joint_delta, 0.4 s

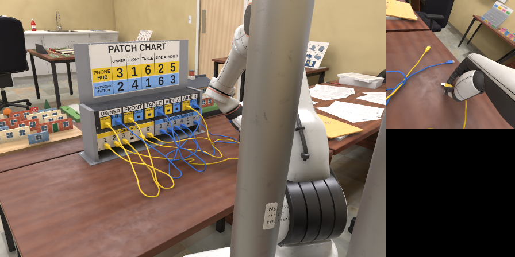R joints 5 27 102 -61 78 122, 588 -190 24, 19 -8 -98, -57 -82 -5, 2, tips 21 49 177, 22 83 178, 9 62 106, -14 57 94, -30 56 85. Torso joints 369. Base. Camera -305 305 508, 90 -26 -36, -27 -96 2

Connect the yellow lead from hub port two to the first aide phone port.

R510480519520465493501t500500500i500500500m500500500r500500500l500500500 B500500500
